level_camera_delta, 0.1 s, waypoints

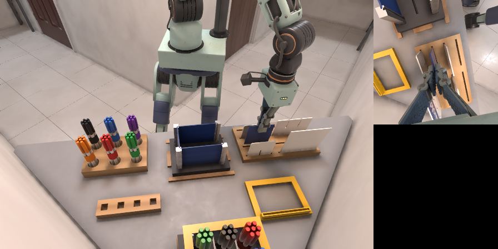R 236 503 464, 0 100 0, -10 0 100, 2. Base. Camera 625, 0 73 68, 100 0 0

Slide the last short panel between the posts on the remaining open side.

R481462500502521501498 B499500500
